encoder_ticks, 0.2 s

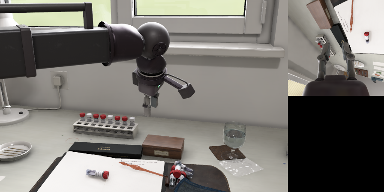R joints 3 36 113 24 -79 55, 721 38 208, 22 38 -90, -82 -42 -38, 24. Torso joints 633. Camera 360 -555 459, 47 83 -30, 87 -50 -1
2086,36,113,2317,1152,2668,24,633

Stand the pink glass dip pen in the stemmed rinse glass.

2088,36,113,2326,1155,2665,24,605
